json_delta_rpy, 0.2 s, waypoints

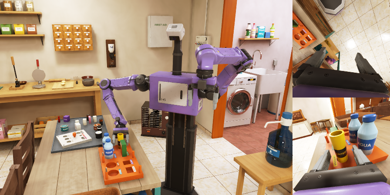R 436 -209 892, 83 51 -22, 53 -85 0, 70. L 519 273 1231, 0 0 -100, 0 100 0, 94. Base. Camera 1445 456 1534, -86 -42 -29, -44 90 0

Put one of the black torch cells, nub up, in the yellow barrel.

{"right": {"position": {"x": -0.4, "y": -0.1, "z": 0.1}, "rotation": {"roll": -0.5, "pitch": 0.6, "yaw": 0.0}, "grip": 0.76}, "left": {"position": {"x": 0.1, "y": 0.2, "z": 0.0}}, "base": {"forward": 0.2, "left": 0.0, "turn_left": 0.0}}
